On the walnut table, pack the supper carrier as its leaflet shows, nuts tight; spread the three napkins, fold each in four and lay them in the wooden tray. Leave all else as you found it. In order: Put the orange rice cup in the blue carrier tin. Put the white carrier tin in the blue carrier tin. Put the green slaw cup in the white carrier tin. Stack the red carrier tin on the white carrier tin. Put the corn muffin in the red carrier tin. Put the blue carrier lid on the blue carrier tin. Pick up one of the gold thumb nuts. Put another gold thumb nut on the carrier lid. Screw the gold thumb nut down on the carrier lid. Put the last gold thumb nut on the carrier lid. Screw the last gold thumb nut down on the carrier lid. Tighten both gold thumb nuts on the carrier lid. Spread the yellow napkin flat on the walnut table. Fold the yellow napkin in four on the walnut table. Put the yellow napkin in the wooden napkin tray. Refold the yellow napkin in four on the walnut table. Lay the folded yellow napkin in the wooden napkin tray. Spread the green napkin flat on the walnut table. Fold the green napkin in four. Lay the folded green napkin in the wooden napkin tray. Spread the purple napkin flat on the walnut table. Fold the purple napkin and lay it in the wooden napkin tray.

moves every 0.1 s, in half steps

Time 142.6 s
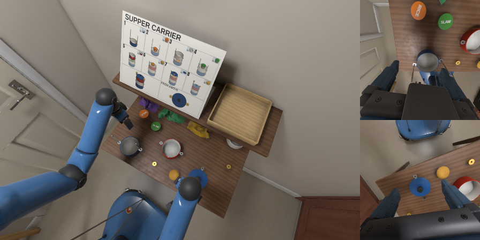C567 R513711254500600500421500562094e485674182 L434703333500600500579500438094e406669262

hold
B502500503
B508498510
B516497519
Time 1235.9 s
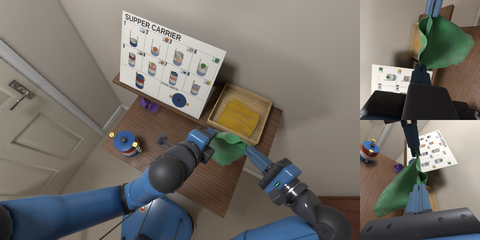C567 R555626281449534579526418551002e542666202 L529625294555557561473581448002e460662245

R507446508510504493500 L505446509511500494500
R506448507510502493500 L502448510511498496500
R505446509509502495500 L502448510509498495500
R505446509509502495500 L504448511509498495500
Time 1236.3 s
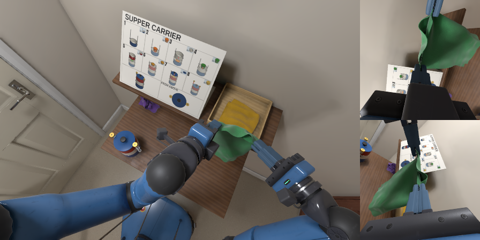C567 R556616282451531582524415546002e548662207 L530615295557551565476585454002e467658247

R505448509510502493500 L504448511509498495500
R507448510509504495500 L503448508511500496500
R507446510509504495500 L502448510511500496500
R505448509509502495500 L504448511509498495500
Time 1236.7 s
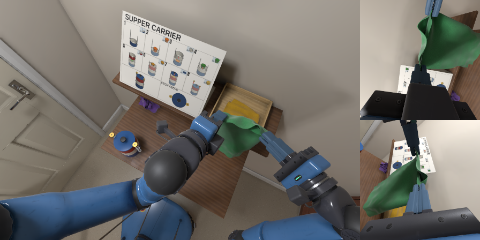C567 R558605284454527584521411540002e554658212 L531604297558545568479589460002e473653249

R505450509507502494500 L504450511509498495500
R507458512507502494500 L505458513509498495500
R510466516506502496500 L507466519506498496500
R512476521 L508476521
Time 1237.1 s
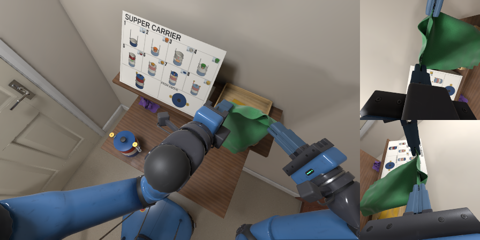C567 R559595287455525586517408535002e559653217 L533595300559539571482592465002e478648251

R513484524 L510484525
R514492526 L511492527
R516496527 L512496530
R516498527 L512498530
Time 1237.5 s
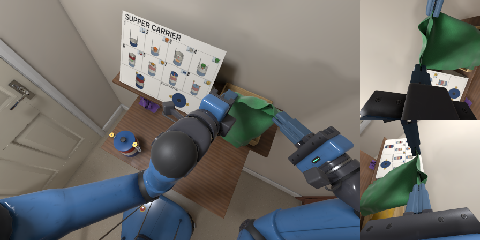C567 R562592293455524586517408535002e561650220 L536592306559538571482592465002e479645255

R516498527 L513498528500498500500
R518498528499502502500 L512498530
R518498528 L512498530499498502500
R515500529498502499500 L514498531
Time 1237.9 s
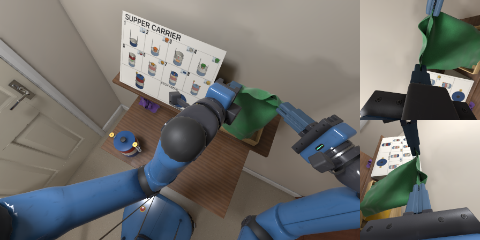C567 R565592299455524586518408535002e562647223 L539591312558539572482592465002e480643259

R515500529 L514500531
R516498527 L512500530
R516498527499502502500 L511498527500500500500
R514498522 L510498522
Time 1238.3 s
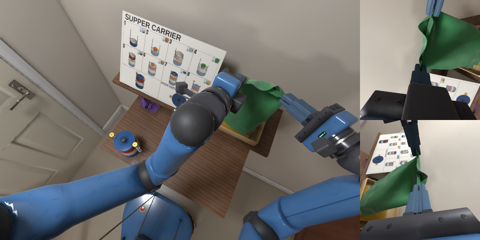C567 R568592306455525586518409536002e563645226 L542591318558539572482592464002e480641262

R510498516 L507498519497498501500
R507498512 L505498513
R506498507 L503498508
hold
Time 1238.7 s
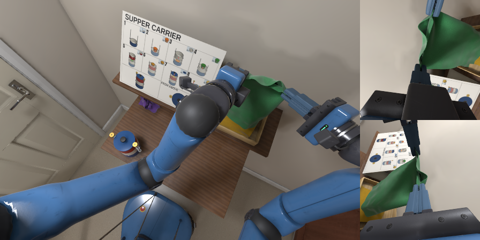C567 R570592309455525586518409536002e564643228 L544591321557541571481591463002e481640264

R500500500
L497500501
R500498500498502499500
hold
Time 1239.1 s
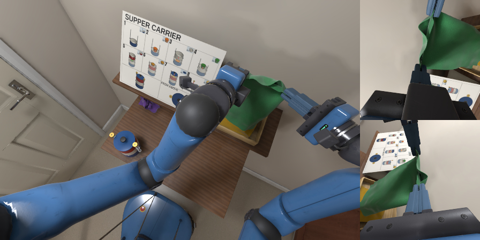C567 R570592309455525586518409537002e564643228 L544591321557541571481591463002e481639264

R501500498500502500500
hold
hold
hold
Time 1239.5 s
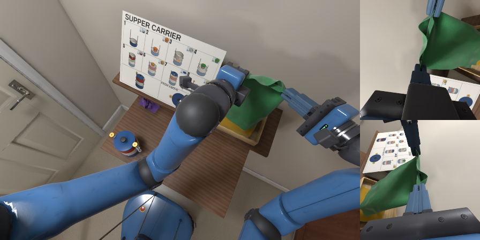C567 R570592309455525586519409537002e564643228 L544591321557541571481591463002e481639264

hold
hold
hold
hold
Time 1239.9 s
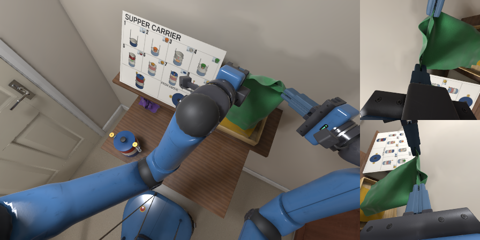C567 R570592309455525586519409537002e564643228 L544591321557541571481591463002e481639264

hold
hold
hold
hold
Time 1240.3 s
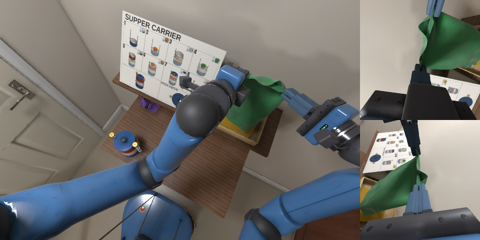C567 R570592309455525586519409537002e564643228 L544591321557541571481591463002e481639264

hold
R502500501 L497502501
R502504501 L497504501
R502508501 L499508502
R503510499 L499510502
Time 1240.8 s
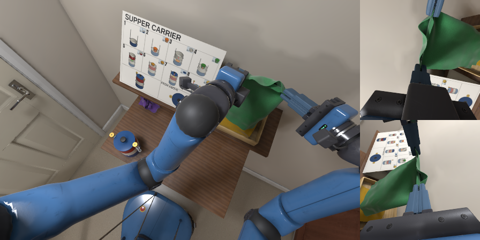C567 R570592309455525586519409537002e563644227 L544592321557541571481591463002e480640264

R503514499497502501500 L499514502
R502516501 L499516502497500501500
R502516501 L499516502
R502516501497500501500 L498518504
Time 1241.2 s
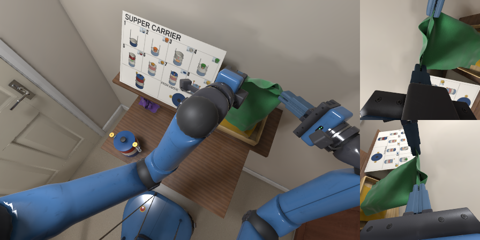C567 R570596309455526585519409538002e562645226 L544595322557542571481591462002e479642263

R502516501 L498518504499500502500
R502516501 L499516502
R504518502499502502500 L500518504497498501500
R505518504497502501500 L502520505
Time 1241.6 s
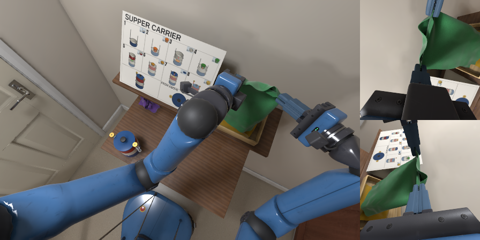C567 R570600310454527585520410539002e561647226 L545599322557543570480590461002e478643263

R506520507 L503520508
R507522510497502501500 L503522512499500502500
R507524512 L504524515497500501500
R508524515 L508524517
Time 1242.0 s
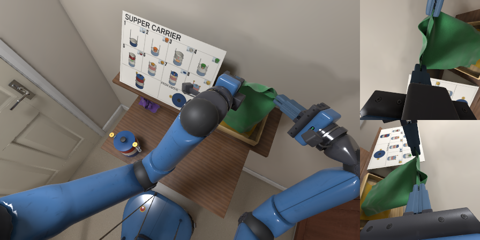C567 R572604312455528585520411540002e560648225 L546604324556544570479589460002e476645263

R510524516497502501500 L509526519
R511524518 L509526519497500501500
R512524521496500503500 L510526522496498503500
R514524522495500502500 L510524525496498503500
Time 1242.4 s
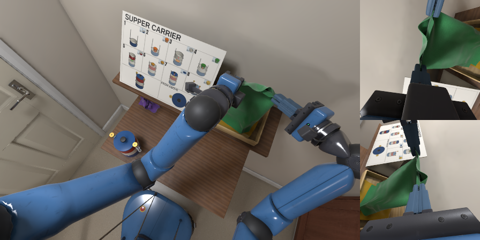C567 R574610316454529584522412542002e559648226 L548609329555546569479588458002e474646264

R516524523495502502500 L511524523496498503500
R516524523495502502500 L513524524
R514522522495502502500 L512524526496498503500
R514522522495502502500 L510524525
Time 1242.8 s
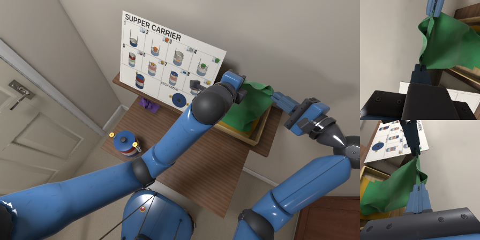C567 R577615321454531583523414545002e560646228 L551614334554549569477587456002e474645266

R514522522495500502500 L510524525496500503500
R514522522495500502500 L510524525496500503500
R514522522495502502500 L512524526496498503500
R514524522495502502500 L512526526496498503500
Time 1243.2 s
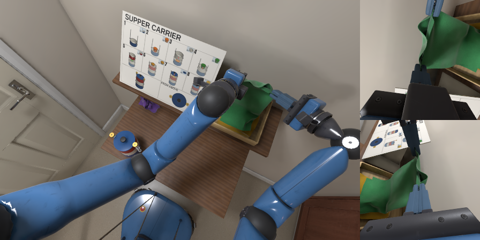C567 R580620327453534582525416549002e561644230 L554620339552552568475585454002e475643268

R513522524 L510524525497498501500
R513522524496500500500 L511524523496498500500
R513520519495502502500 L510520522495498502500
R512516517495502502500 L507518519
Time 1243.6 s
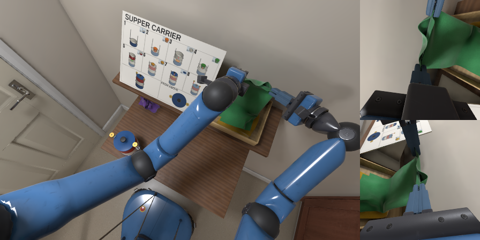C567 R583626332453536581526418551002e562641232 L557624344551555566475583451002e475641270

R507512512 L505514513
R506506507 L503508508
hold
hold
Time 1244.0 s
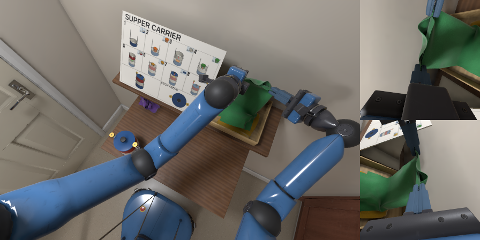C567 R584627334453536580527419552002e562639233 L558626346551555566475583451002e475641270

hold
hold
hold
hold
R502502501 L499502502
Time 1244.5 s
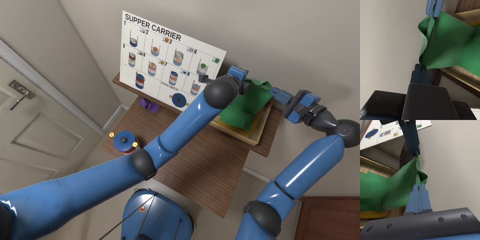C567 R584627334453536580527419552002e562640233 L558627346551555566475583450002e475641270

R503504504500500500500 L502504505499498502500
R506506507502500501500 L504508511
R508510511503500499500 L506510511501498503500
R511516514503500499500 L508514517
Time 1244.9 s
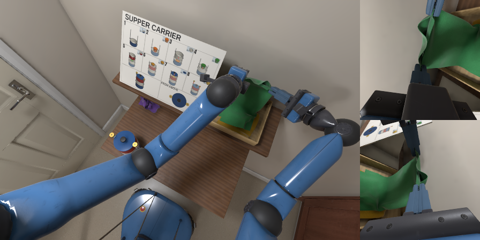C567 R585629335452535580527419552002e563639234 L559628348549556567474583450002e476640271

R511516518503498499500 L509518519502496501500
R513518519504498497500 L510518520502494501500
R513518519505500498500 L509518518501496503500
R512516517504500500500 L509518518501496503500
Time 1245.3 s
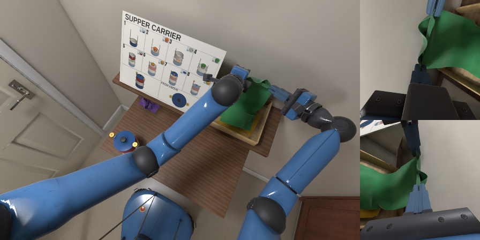C567 R588634340451533581525417549002e564636236 L562633353547556569474583450002e477638272

R510516516503500499500 L509518518
R509518513503500499500 L507518514502496501500
R507520510503500499500 L503520512
R505520504503500499500 L504522506502498501500
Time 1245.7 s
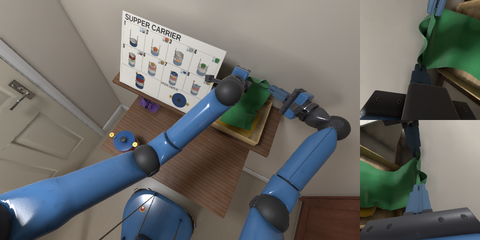C567 R589638343451531581525416548002e565633237 L564637356545555570475583450002e478637273

R502522501 L501524503502496501500
R502524496500500500500 L499524497504496502500
R500524496 L497524496
R500524496500500500500 L497524496502498501500
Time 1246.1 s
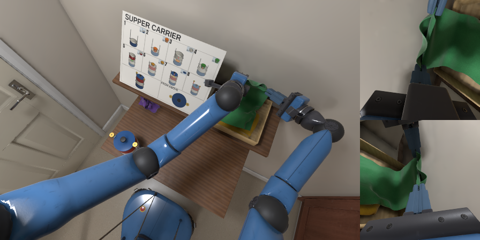C567 R589643343450531581525415547002e565634237 L564642356543555572475584451002e477639271

R500522496 L497524496502496501500
R502522496500498500500 L498524495504496502500
R501524494 L498522495
R499520493497500501500 L498520495502498501500
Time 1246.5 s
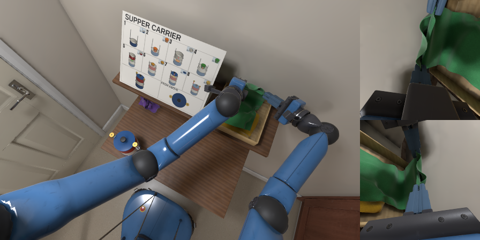C567 R589649342449531580524416548002e565634236 L564648355541553574475584453002e476641269

R498518490496500503500 L496518494
R496514489495500502500 L493514490
R495510487495502502500 L493510488
R493508486494502504500 L493508488
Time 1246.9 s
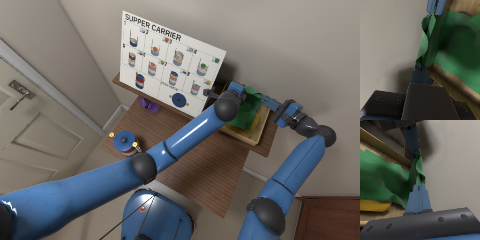C567 R588652340449533580526418551002e564637235 L563651352541553574475585453002e475643268

R493508486494500504500 L491508487
R495508487495500502500 L492508485
R496506485495500502500 L493506486500500500500
R495504482495500502500 L492504485
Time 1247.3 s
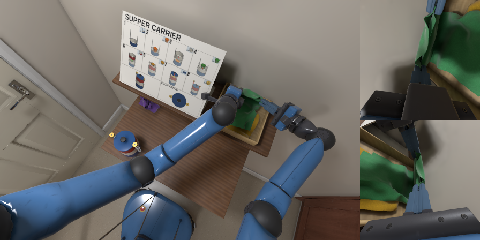C567 R587653337448534578528420554002e563639233 L561653350541553574476585453002e473646266

R493504481495500502500 L491504482498502499500
R491504481495500502500 L491502482
R491502482 L490504484497502501500
R491502482497500501500 L490504484
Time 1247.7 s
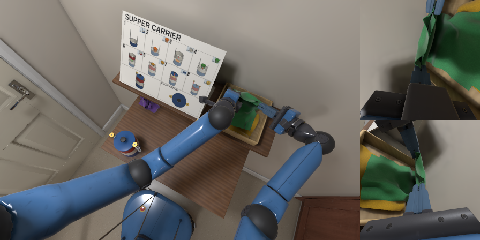C567 R585655333448536577529423556002e561643231 L559654346543554572475584452002e471649264

R492502483496500503500 L492502485498500499500
R492502483496500503500 L492502483498502499500
R493502481495500502500 L491502482497502501500
R493502481 L491504482
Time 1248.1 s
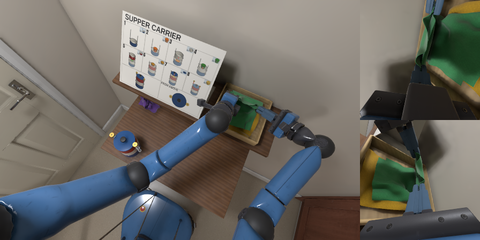C567 R584655329447538576530425559002e560646228 L558654342544555571474583451002e469651262

R492504483495500502500 L491504482498502499500
R492506483495500502500 L490506484496502500500
R492504483495500502500 L492504485
R494506484492502503500 L493506486495500502500
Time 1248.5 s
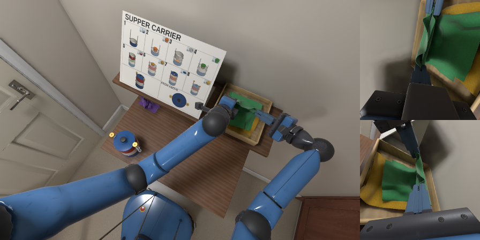C567 R582656326446540574532428562002e558648226 L556656338545557569474582449002e467653260

R494508484489502504500 L493508486495502502500
R494506484490502502500 L492508485495502502500
R494508484490502502500 L492508485495500502500
R492508483492502503500 L492506485495500502500
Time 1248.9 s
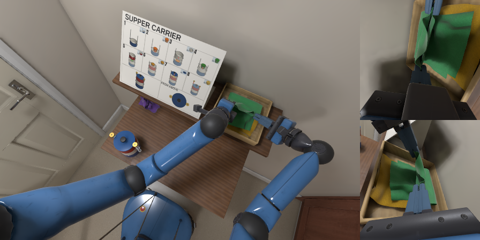C567 R580658322447544572534433566002e557650225 L555658335545561566472579446002e466654259

R492508483491500505500 L492506485495502502500
R493506486490500502500 L493506488495502502500
R496504489493502501500 L493506490495500502500
R497504492495502502500 L494504493
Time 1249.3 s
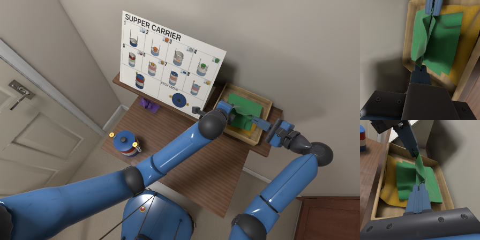C567 R579660320446547570536438570002e556651224 L553659332545564563471577443002e465655259

R498502495497500501500 L495502496499500502500
hold
hold
L500498500500500500500
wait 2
L498500499
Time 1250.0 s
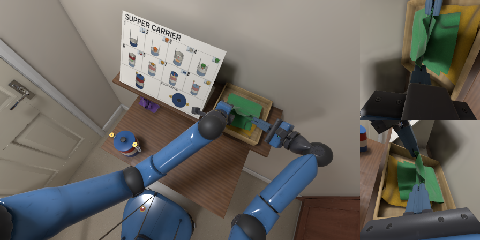C567 R579660319446547569536439570002e556651223 L553659332545564563470577443002e465655258

R499500497498500499500 L496502498
R498502495496502500500 L497504496
R499506493496502500500 L496504494499500502500
R497508492496502500500 L494504493497500501500
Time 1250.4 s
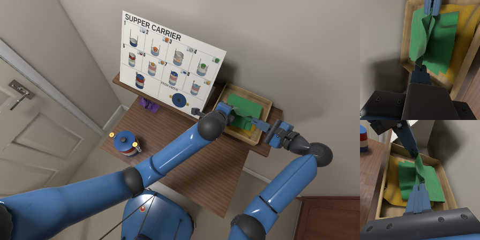C567 R578661319446549569537440571002e555652223 L553660331545564562470576443002e464656258

R497508492494502499500 L494506493
R495506491494502499500 L494508493
R496506489493502501500 L495508491499498502500
R496508489 L493508490
